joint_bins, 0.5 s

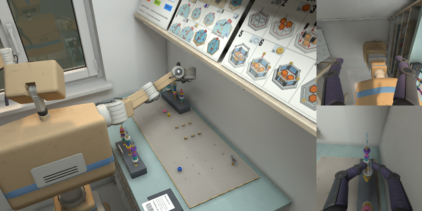R joints 70 47 64 54 36 -102 -19, 398 -776 200, 84 -4 -55, -2 -100 3, 9, tips 0 -14 145, 0 12 147. L joints 157 -8 -144 77 -35 76 -88, 398 98 321, 0 0 -100, 0 -100 0, 126, tips 0 75 146, 0 -74 147. Torso joints 474. Base. Camera -927 -86 1001, 77 -32 -56, -42 -91 -5

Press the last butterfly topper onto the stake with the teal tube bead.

128 128 127 128 128 127 128 76 128 124 128 128 133 128 128 128 128 128 128 128 128 255 128 128 128 128 128 128 128 128 128 128
